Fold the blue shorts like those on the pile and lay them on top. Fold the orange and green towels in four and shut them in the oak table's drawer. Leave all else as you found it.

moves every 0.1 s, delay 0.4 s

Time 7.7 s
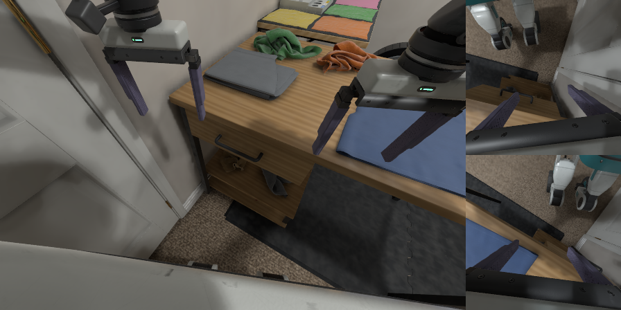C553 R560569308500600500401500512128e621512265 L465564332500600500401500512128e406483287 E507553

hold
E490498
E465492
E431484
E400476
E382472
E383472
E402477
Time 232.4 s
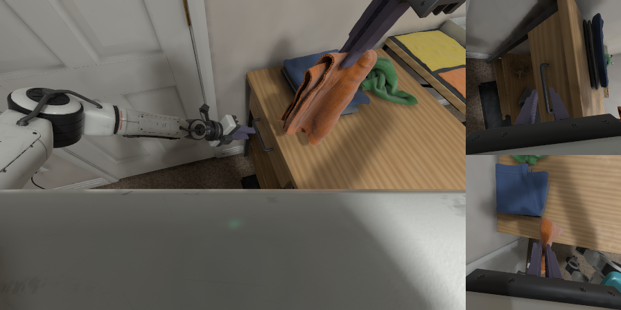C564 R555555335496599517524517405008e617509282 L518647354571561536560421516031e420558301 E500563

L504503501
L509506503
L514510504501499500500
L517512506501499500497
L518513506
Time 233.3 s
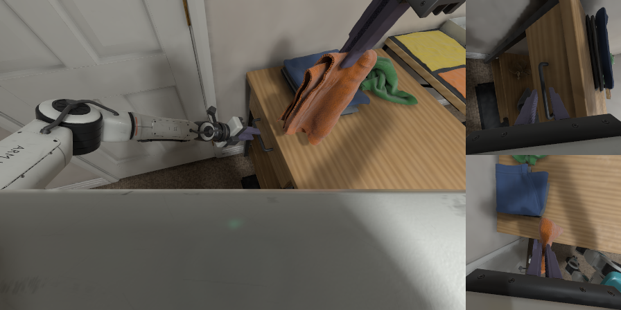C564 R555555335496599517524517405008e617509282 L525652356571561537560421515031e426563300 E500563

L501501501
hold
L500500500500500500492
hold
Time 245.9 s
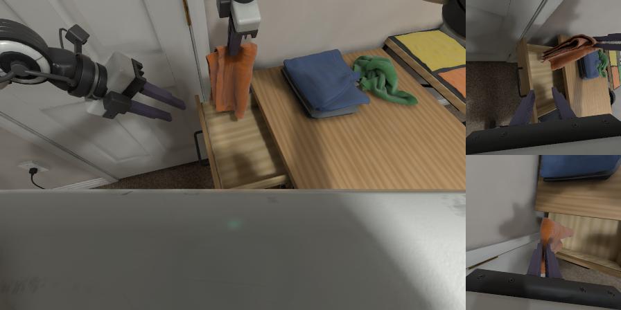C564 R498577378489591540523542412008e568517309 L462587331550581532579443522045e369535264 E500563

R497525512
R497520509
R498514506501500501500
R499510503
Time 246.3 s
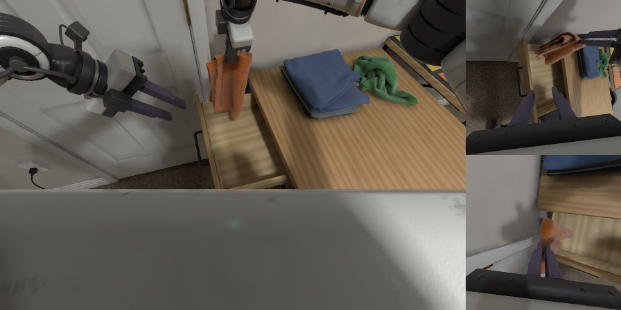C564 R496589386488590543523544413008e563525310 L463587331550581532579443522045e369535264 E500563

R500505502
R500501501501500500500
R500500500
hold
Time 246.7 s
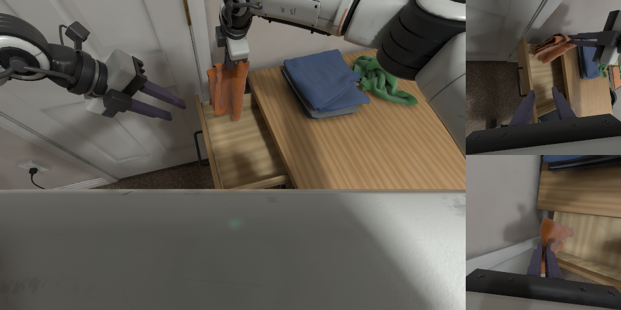C564 R495596388488589543523545414008e561529310 L463587331550581532579443522045e369535264 E500563

hold
hold
hold
hold
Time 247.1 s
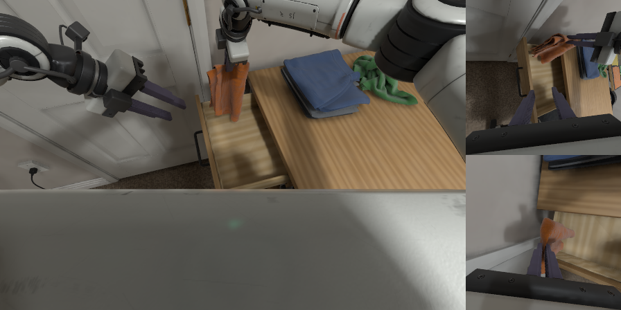C564 R495597389488589544523546414008e561529310 L463587331550581532579443522045e369535264 E500563

hold
hold
hold
hold
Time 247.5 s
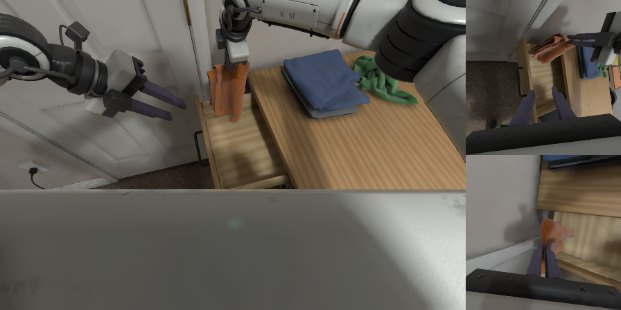C564 R495597389488589544523546414008e561529310 L463587331550581532579443522045e369535264 E500563

hold
hold
hold
hold
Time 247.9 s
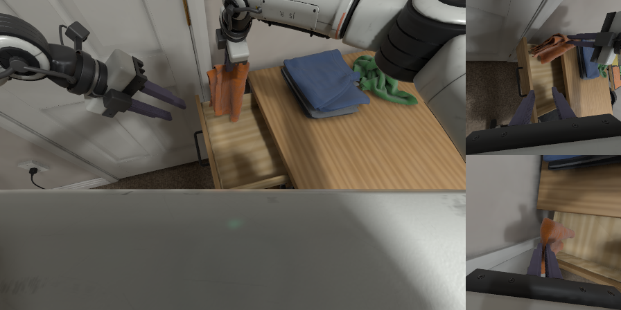C564 R495597389488589544523546414008e561529310 L463587331550581532579443522045e369535264 E500563

hold
hold
hold
hold
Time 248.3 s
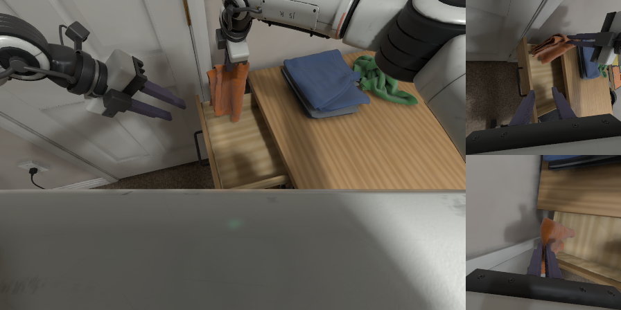C564 R495597389488589544523546414008e561529310 L463587331550581532579443522045e369535264 E500563

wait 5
R500503499
R500508498
R501513497e501501501
R501517495e503503500
R502518493
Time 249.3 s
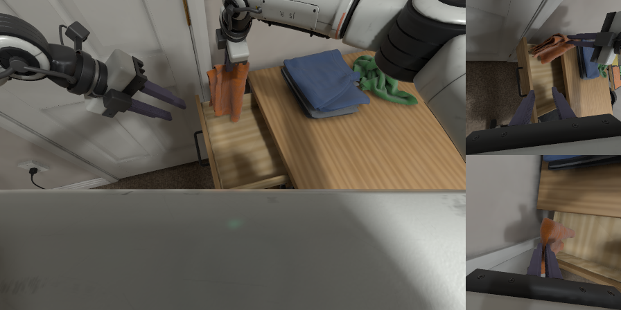C564 R495597389488589544523546414008e561529310 L463587331550581532579443522045e369535264 E500563

R503520490
R504517486
R504514482
R505511481
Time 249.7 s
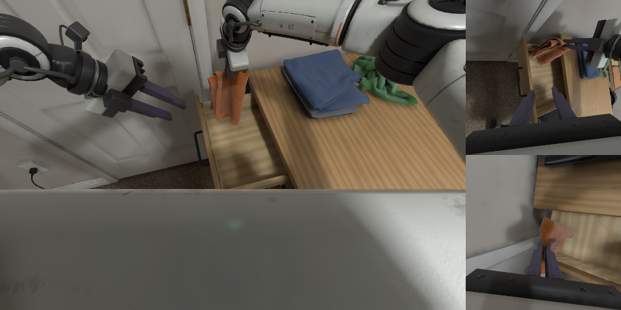C564 R496603387488589544523546414008e561530310 L463587331550581532579442522045e369535264 E500563

R506509479
R506507478
R506506478
R506507479
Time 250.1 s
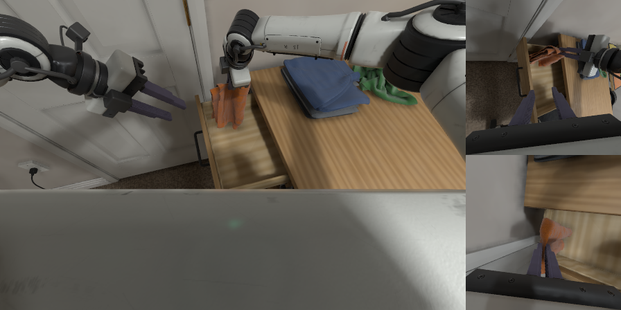C564 R498611379488589544523546414008e568533310 L463587331550581532579442522045e369535264 E500563

R506507479
R506508479
R505509479
R505511479
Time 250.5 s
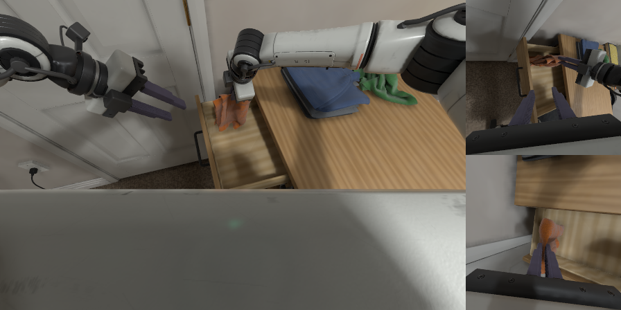C564 R501614370488589544523546414008e574533309 L463587331550581532579442522045e369535264 E500563

R505512480e507503498
R505513481499500500500
R505513481e508509497
R506514481e510518495
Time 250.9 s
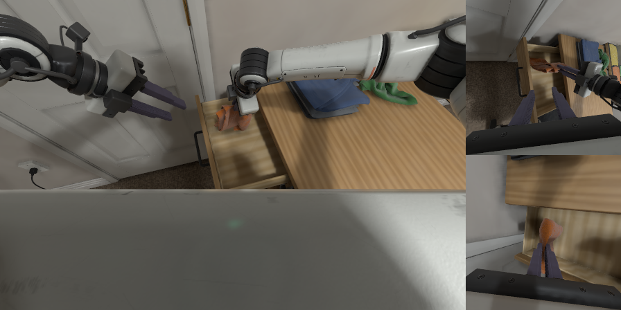C564 R503617362488589544523546414008e578534308 L463587331550581532579442522045e369535264 E500563

R505514481e509523494
R504514482500500500500e508524493
R504514483e508524492
R504513486e508524491
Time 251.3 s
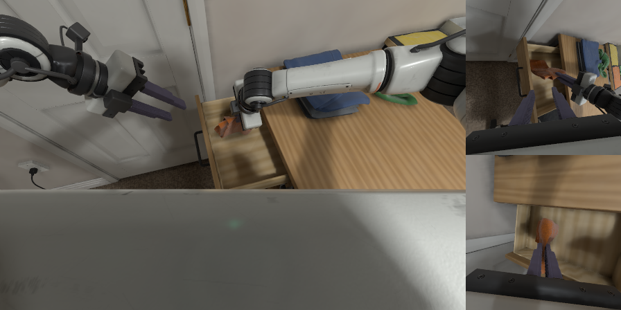C564 R505623353488589543523545414008e582537307 L463587331550581532579442522045e369535264 E500563

R504511488500500500500e507522491
R502508491e504517493
R502505495e502512495
R501503497500500500500e501506497 Le500496500
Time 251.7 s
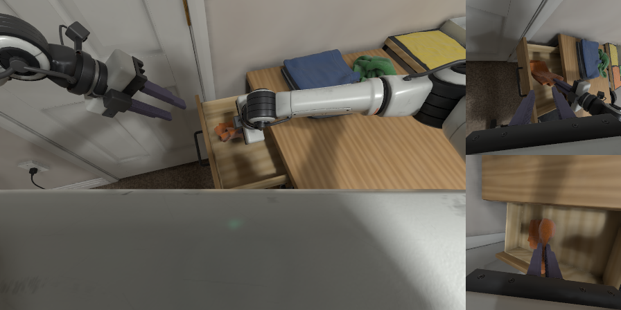C564 R507630345488589543523545414008e587549303 L463587331550581532579442522045e369535264 E500563

Re500502499
R500500500
hold
hold
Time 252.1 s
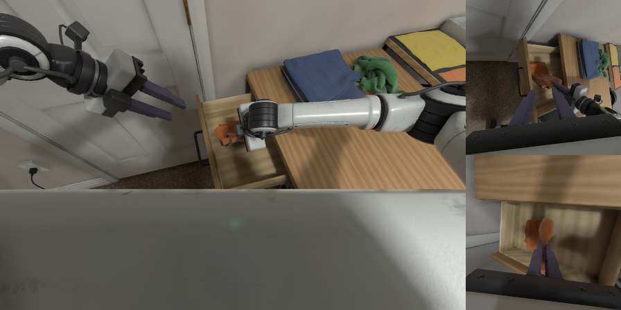C564 R508632342488590543523545414008e588554301 L463587331550581532579442522045e369535264 E500563

hold
R501503498
R501506495
R502510492e502512494
R502513490e504519490
R503516488501500500500e504518490
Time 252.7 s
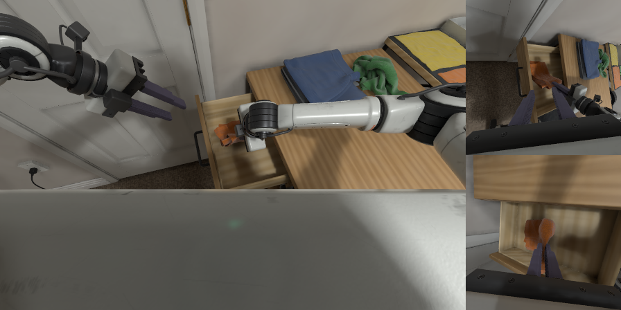C564 R508632342488590543523544413008e588555301 L463587331550581532579443522045e369534264 E500563

R504517488e504514491
R504518488501500500500e504517489
R503519487e504520486
R503519488e503518487
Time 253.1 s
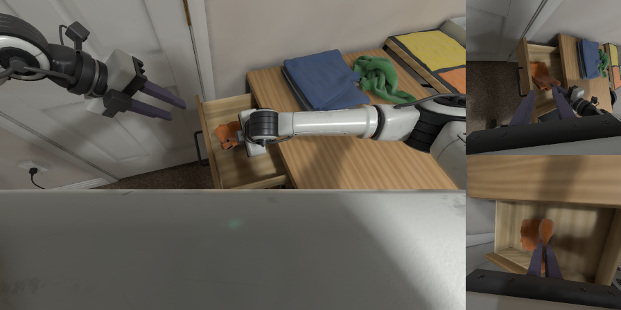C564 R509637339488590543523544413008e589560298 L463587331550581532579442522045e369534264 E500563

R503519489501500500500
R502519489501500501500e502515488
R502519489501500501500e503518485
R503520490e502516486
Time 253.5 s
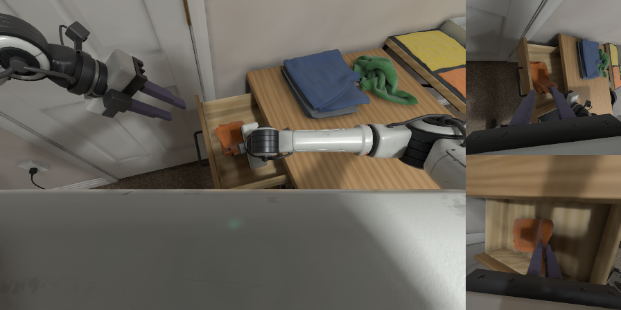C564 R510645333488589543523545414008e591567293 L463587331550581532579443522045e369534264 E500563

R503520491501500500500
R503517492
R502514493501500500500
R501510496e499500500
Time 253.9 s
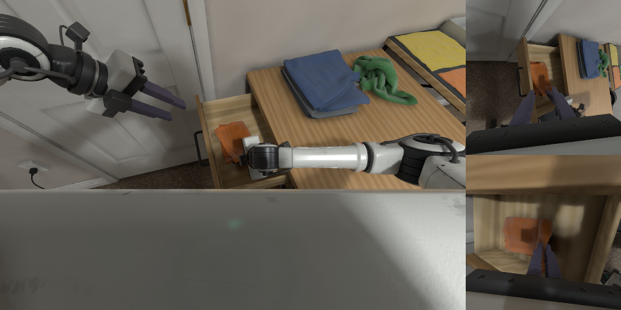C564 R511653329487589544523546414008e592574288 L463587331550581532579443522045e369534264 E500563

R500507497e498495506
Re499495505
hold
R500500500
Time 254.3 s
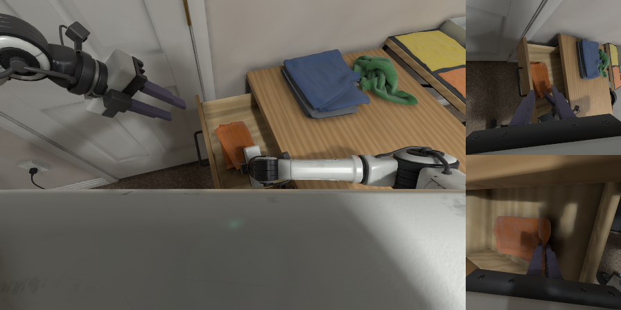C564 R513660325488588545523547415008e592578284 L463587331550581532579443522045e369534264 E500563

hold
R500500500500500500510
hold
R500500500500500500509
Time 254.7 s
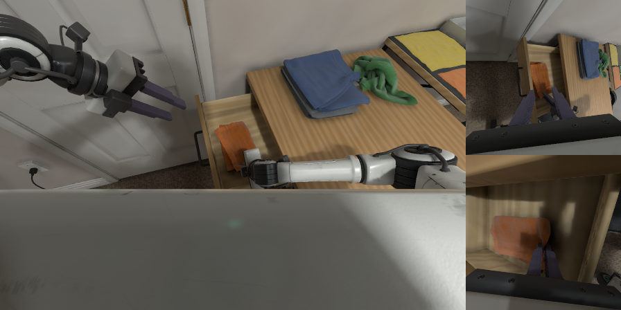C564 R513662325487588546523547415008e591577286 L463587331550581532579443522045e369534264 E500563

hold
R500500500500500500497
R500500500500500500491
R500500500500500500510
hold
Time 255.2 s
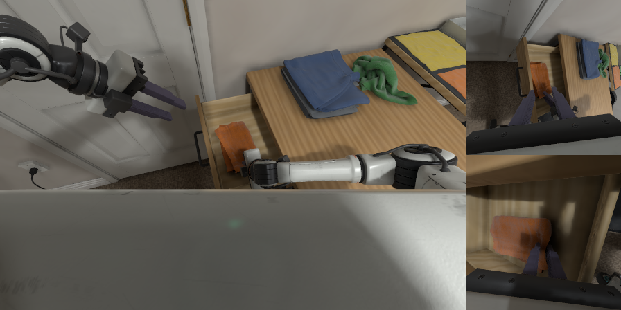C564 R513662325487588546523547415017e591577286 L463587331550581532579443522045e369534264 E500563

hold
hold
hold
hold
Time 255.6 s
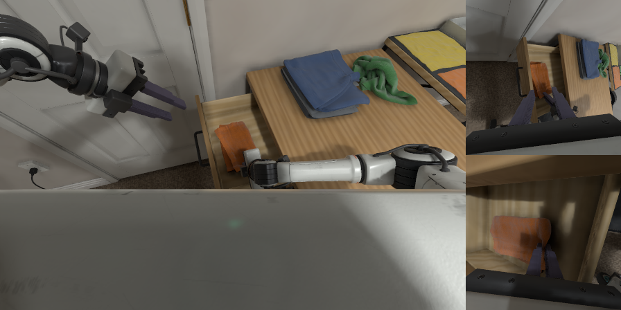C564 R513662325487588546523547415010e591577286 L463587331550581532579443522045e369534264 E500563

R501497496499500500500
R502493491497500499503e505501496
R503488488496500499500e507503494
R504484486495500498504e507502494
R504478487494500498500e506497499
